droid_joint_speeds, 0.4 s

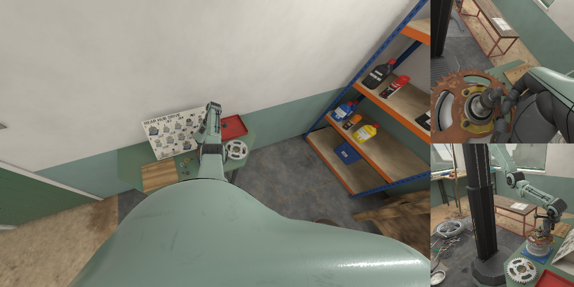R joints 14 41 43 23 -107 -134, 621 -77 148, 4 -7 -100, -52 85 -8, 2, tips 23 40 129, 25 69 131, 8 53 78, -13 50 70. Torso joints 826. Base. Head -14 58. Camera 98 -16 993, 52 -13 -85, -24 -97 0

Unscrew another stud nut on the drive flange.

[0.17, -0.48, 0.83, 0.34, 0.41, 1.52, 0.96, -0.002, -0.001, 0.000, -0.002, 0.004, -0.002, 0.000, -0.001, 0.025, 0.000, -0.003, 0.018, 0.000, 0.000, 0.000, 0.000, 0.00, 0.00]
